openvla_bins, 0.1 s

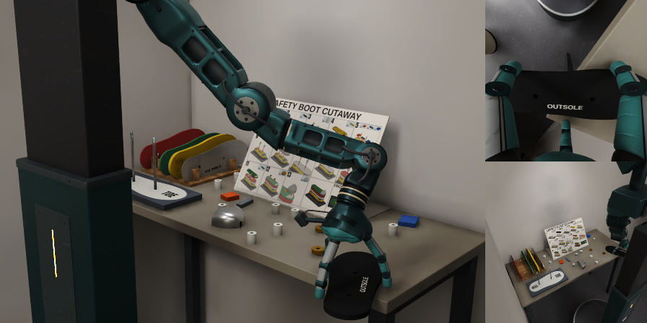R 207 237 1312, 0 96 27, 67 -20 71, 148, tips 0 -84 152, 73 42 153, -73 42 152. Base. Camera 662, 0 -96 -27

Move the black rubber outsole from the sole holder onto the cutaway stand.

129 122 127 128 128 128 255 128 128 128 128 128 128 128 128 128 128 128 128
